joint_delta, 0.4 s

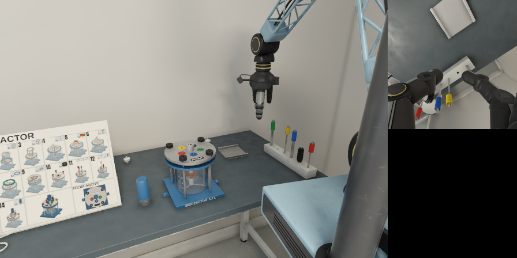R joints 6 17 11 114 -6 48 38, 633 27 219, 4 -2 -100, 87 -50 5, 31, tips 0 -28 176, 30 122 159, 0 26 178, -30 124 157. Torso joints 452. Base. Camera -278 473 535, 92 -15 -37, -18 -98 -4

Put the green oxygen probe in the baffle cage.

R558534478454503507417501t500500500i500503497m500500500r500500500 B500500500
